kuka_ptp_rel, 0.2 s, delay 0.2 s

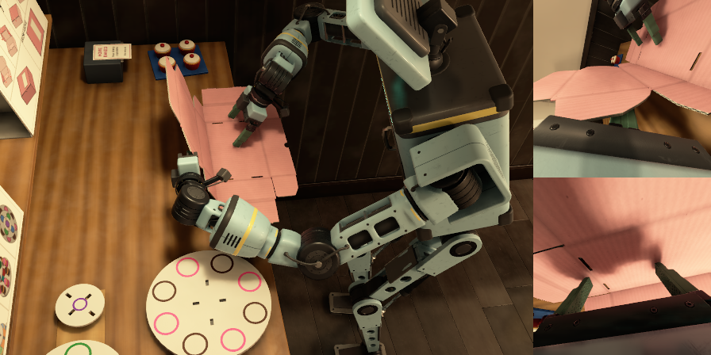R joints 88 45 -78 120 46 -81 67, 507 -168 918, 50 6 -87, -13 99 0, 110. L joints 72 13 -27 64 99 -75 29, 620 36 1012, 5 -97 -25, -13 24 -96, 0. Torso joints 448. Base. Camera 533 1065 2092, -7 -66 -74, -100 3 7

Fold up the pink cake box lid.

R: PTP_REL {A1 -0.03, A2 0.04, A3 0.00, A4 -0.08, A5 0.03, A6 0.11, A7 -0.08}
R: GRIP(110.0)
L: PTP_REL {A1 -3.64, A2 3.22, A3 -1.44, A4 11.78, A5 -4.26, A6 3.51, A7 8.54}
